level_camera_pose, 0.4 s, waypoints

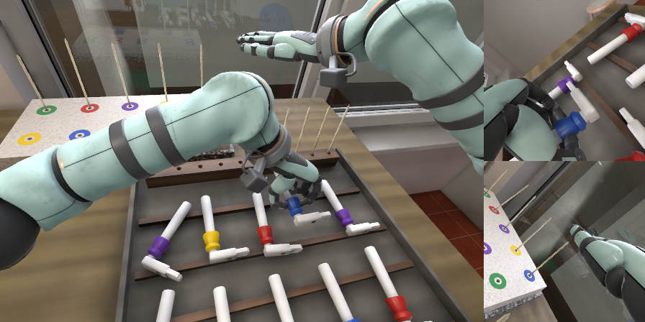R 62 183 387, -27 92 27, -64 -38 67, 25, tips 46 87 63, 22 121 81, 3 129 86. L 114 318 218, 4 98 -17, -97 0 -24, 9, tips 14 -23 90, 15 -53 91, 6 -37 54. Base. Head -14 23. Camera 376, 7 70 71, 100 -9 0
R515546347473592527436462567025t500500500i500500500m500500500 L529579305504598483403500476009t500500500i500500500m500500500 B500500500 E500500

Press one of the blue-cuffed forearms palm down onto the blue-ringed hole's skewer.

Rt501500500i500500501m500500501 L508578318500600504403501476000t501494497i501508496m500499500 E501500
